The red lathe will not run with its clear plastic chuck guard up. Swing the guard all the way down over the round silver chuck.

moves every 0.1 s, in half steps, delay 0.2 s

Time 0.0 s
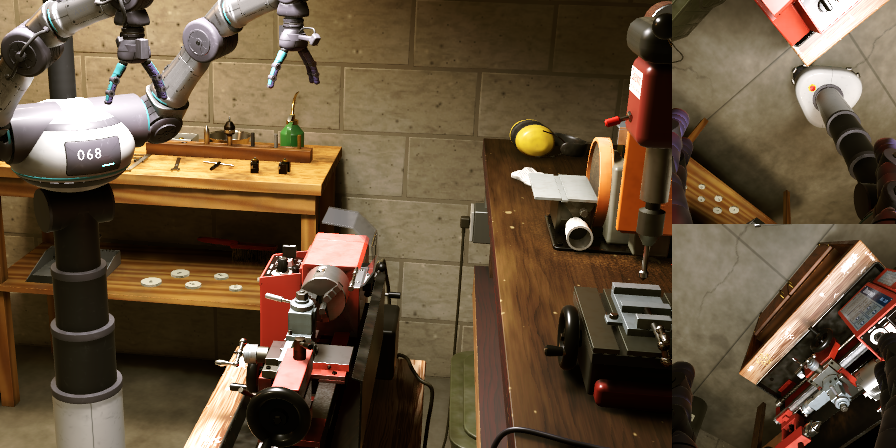C519 R415576636500600500580500561083t500450596i508549597m492549597e369558651 L481575676500600500420500440083t500550596i508451597m492451597e439559702

hold
L504502486498504492500
L510506462495510480500
L514510441494514474500
L518514432491514473500
L518514429490516471500
L518514429492516470500
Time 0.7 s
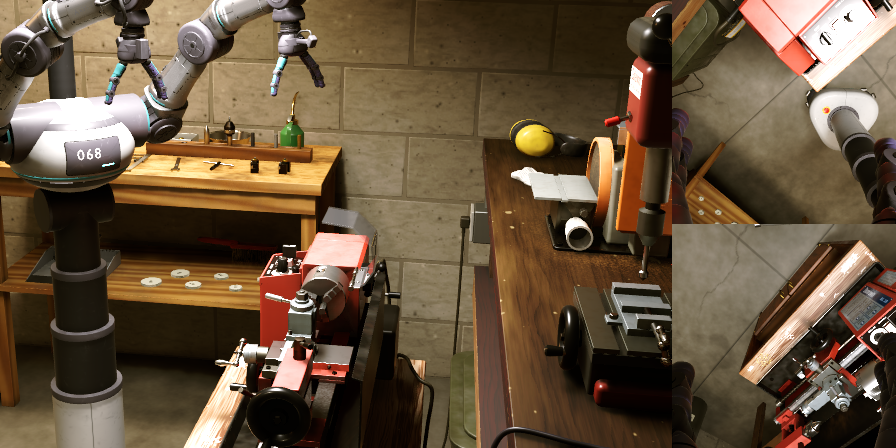C519 R415576636500600500580500561083t500450596i508549597m492549597e369558651 L483577666514599496416510446083t500550596i508451597m492451597e438559699

R498498501 L518516429493514472500
L520518428491514473500
L521520430490514471500
L519520431492516470500
L519520433493516472500
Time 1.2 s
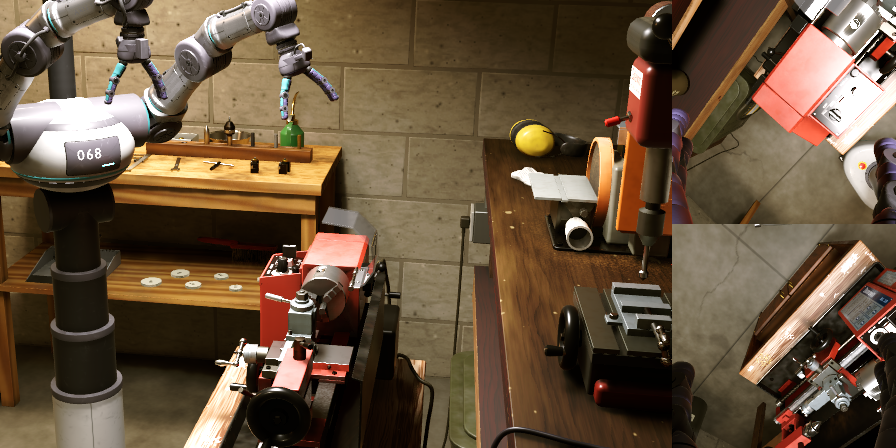C519 R415576636500600500580500561083t500450596i508549597m492549597e369558651 L489581647539591484415529456083t500550596i508451597m492451597e437566690

L517522434491514473500e523558468
L517522441492512475500e507542477
L515518451493512476500e493522483
L509510467496510481500e496514489
L503504485e498512497
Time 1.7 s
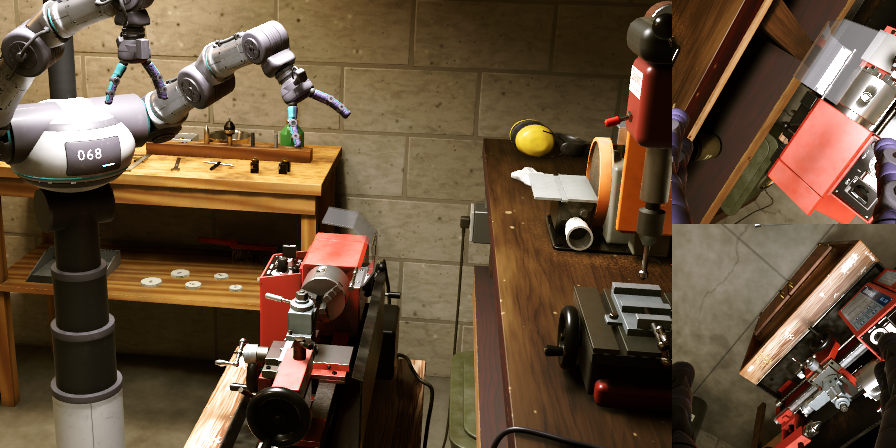C519 R416576636500600500580500561083t500450596i508549597m492549597e369558651 L495587629558577472419548465083t500550596i508451597m492451597e439577682

L501502497499500498500e500504500
L500498500
hold
hold
hold
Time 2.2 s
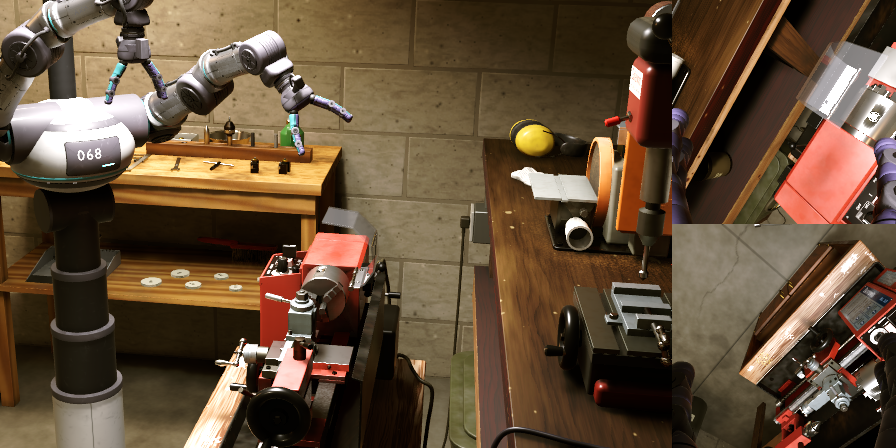C519 R415576636500600500580500561083t500450596i508549597m492549597e369558651 L496588626562572469422552466083t500550596i508451597m492451597e439579681

L521510488496506489500e496498498
L539522475493512476500e515524494
L543528470493514472500
L543532470493516472500e511530496
L538534473493516472500e498512492
L532538476491514473500e495512491
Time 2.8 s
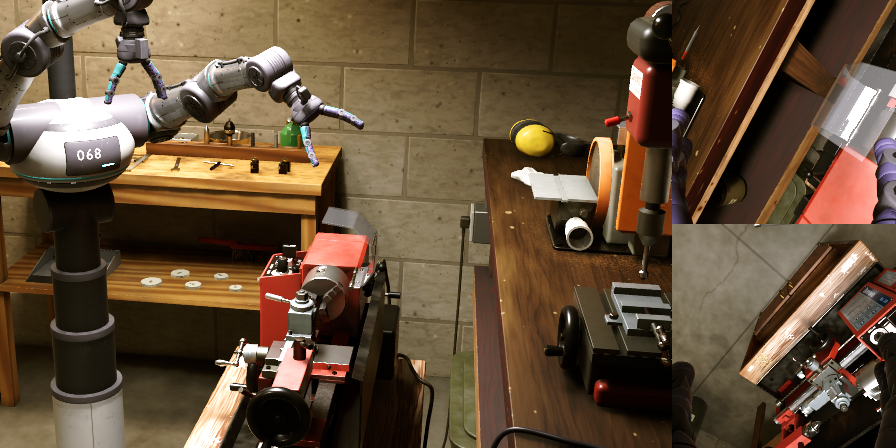C519 R415576636500600500580500561083t500450596i508549597m492549597e369558651 L502592621569562462427562470083t500550596i508451597m492451597e441584680

L527542479491514473500
L519546484493514472500
L502542492493514472500
L487534498491514473500
L473524502493510481500
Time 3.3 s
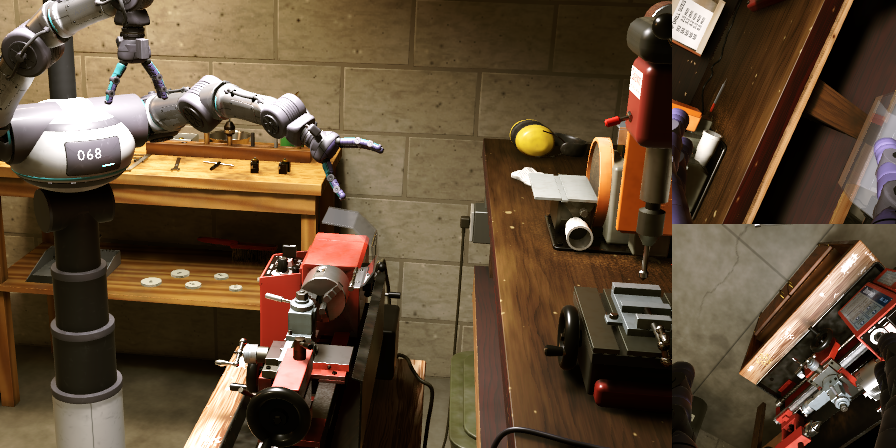C519 R416576636500600500580500561083t500450596i508549597m492549597e369558651 L511603615576540448442577474083t500550596i508451597m492451597e440587677

L465518504
L459516505499502498500
L455522506t500503499
R500500500 L453530507t500504498
L456534508500498500500e461498488
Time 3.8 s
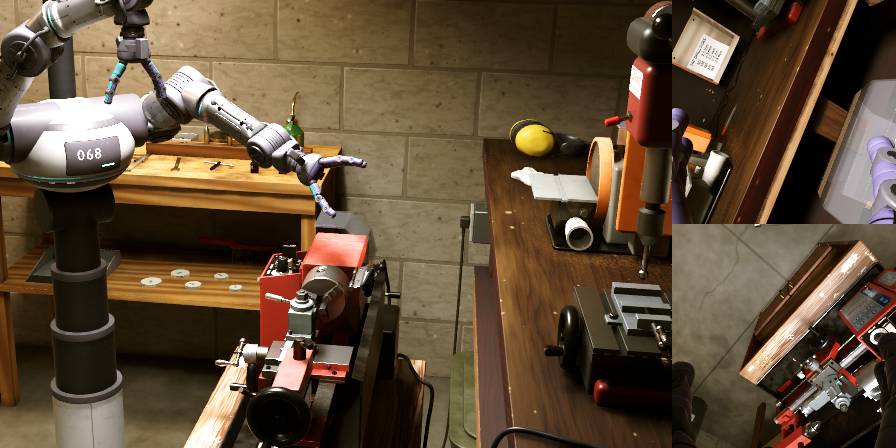C519 R415576636500600500580500561083t500450596i508549597m492549597e369558651 L503609615576526440451583474083t500547597i508451597m492451597e429582674

L462540506t500505498e476496495
L465544504e490498499
L470548504e496504498
L474550504e502510496
L479552503e507514496
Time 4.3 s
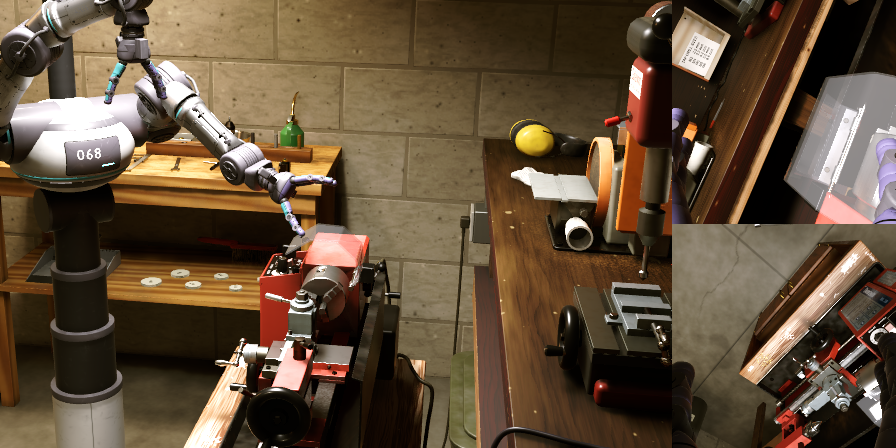C519 R415576636500600500580500561083t500450596i508549597m492549597e369558651 L492619617576526441451583474083t500552595i508451597m492451597e421580672

L485552502t500499500e514520496
L491546501e520520498
L496538500e521518499
L498530501t500499501e519516501
L501524502t500498501e517514502
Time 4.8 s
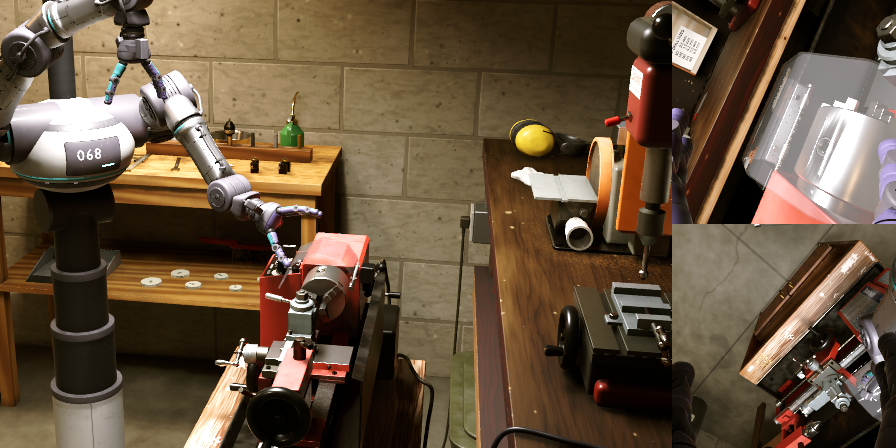C519 R415576636500600500580500561083t500450596i508549597m492549597e369558651 L487633617576526441451583474083t500552595i508451597m492451597e424584671

L503520501e514512501
L502516499e514512501
L504516500e515512503
L507514500e514510504
Lt500497501
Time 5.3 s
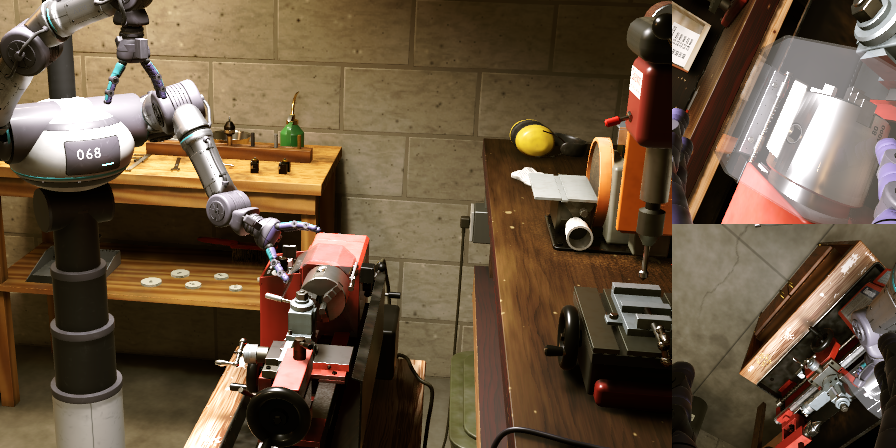C519 R415576636500600500580500561083t500450596i508549597m492549597e369558651 L486639617576526441451583474083t500551596i508451597m492451597e428587671

L507506500t500497502
Lt500496502
hold
L504502500
L488494503t500495502e496490500
L471480506e490470506
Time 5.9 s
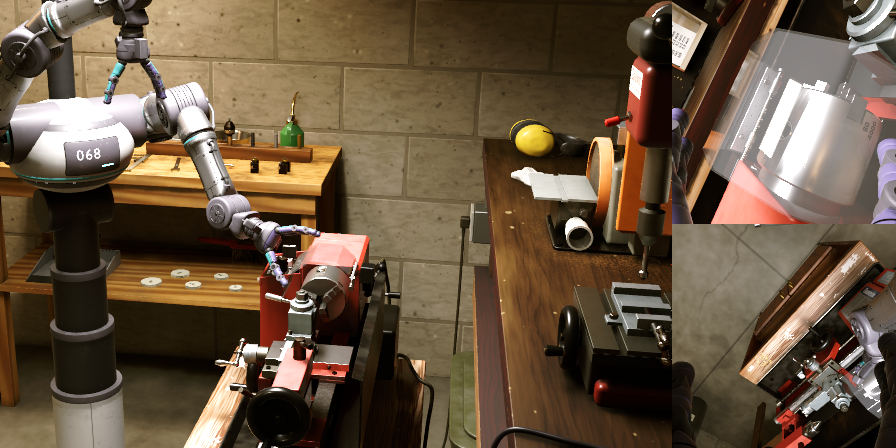C519 R415576636500600500580500561083t500450596i508549597m492549597e369559651 L486641618576527440450583474083t500552595i508451597m492451597e430588672

L460456507t500499501e488450514
L457434507t500502499e488436523
L465422504e495434531
L478420502e499440538
L487426501e493450532
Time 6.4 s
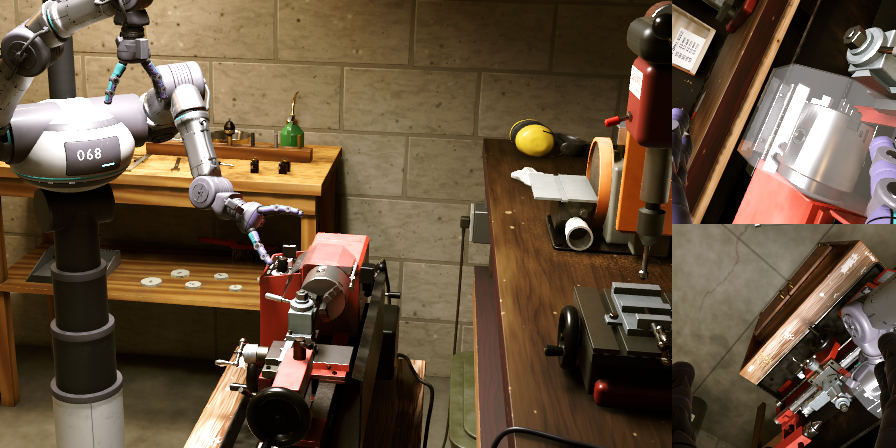C519 R415576636500600500580500561083t500450596i508549597m492549597e369558651 L477630619576526441451583474083t500549597i508451597m492451597e428578675

L489438502
L494464501
hold
hold
hold
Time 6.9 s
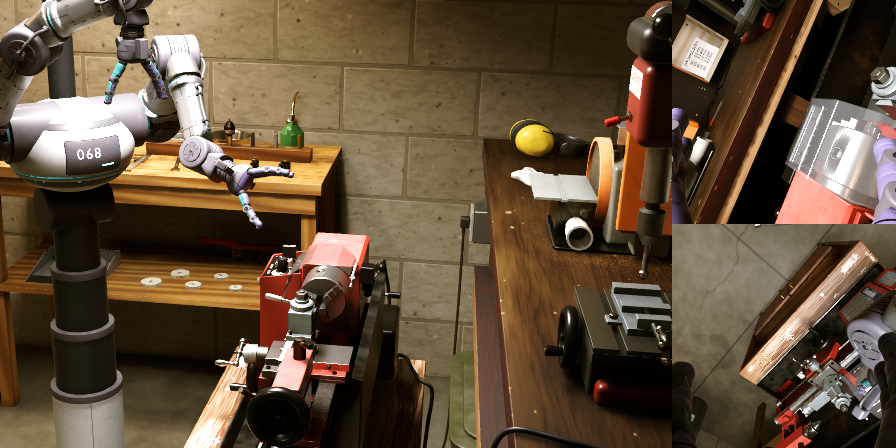C519 R415576636500600500580500561083t500450596i508549597m492549597e368558651 L474615619576526441451583474083t500550596i508451597m492451597e425566682

L500498500
hold
hold
hold
hold
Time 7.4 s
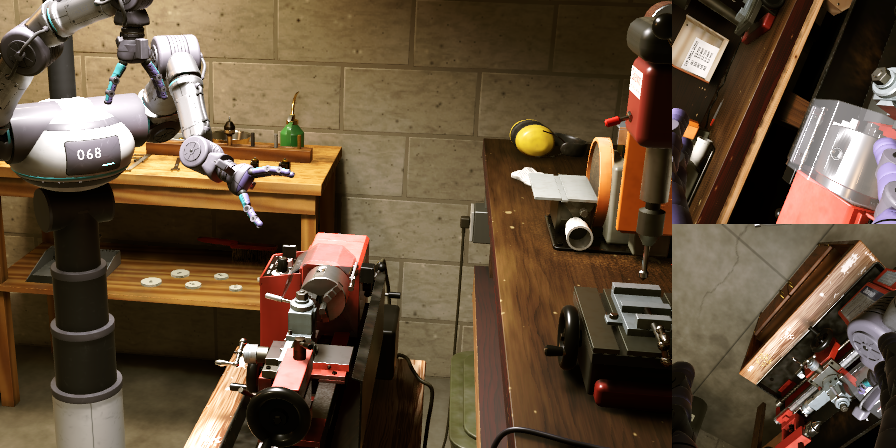C519 R415576636500600500580500561083t500450596i508549597m492549597e368558651 L475615619576526441451583474083t500550596i508451597m492451597e425566682

hold
hold
hold
hold
hold
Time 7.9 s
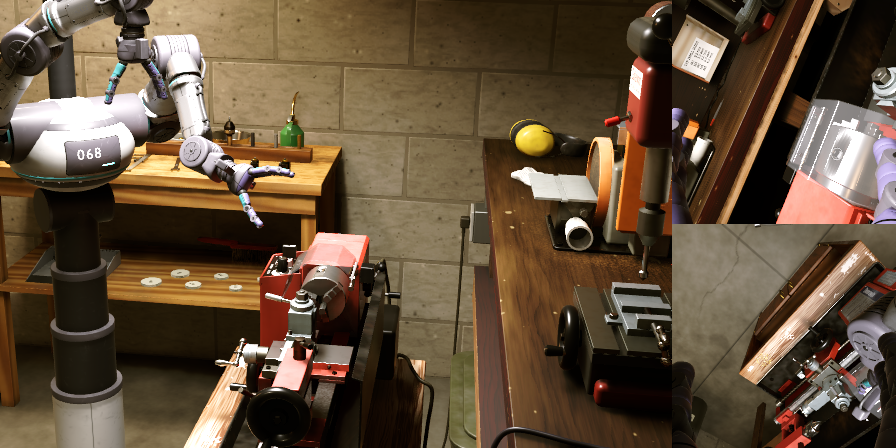C519 R415576636500600500580500561083t500450596i508549597m492549597e368558651 L475615619576526441451583474083t500550596i508451597m492451597e425566682

done
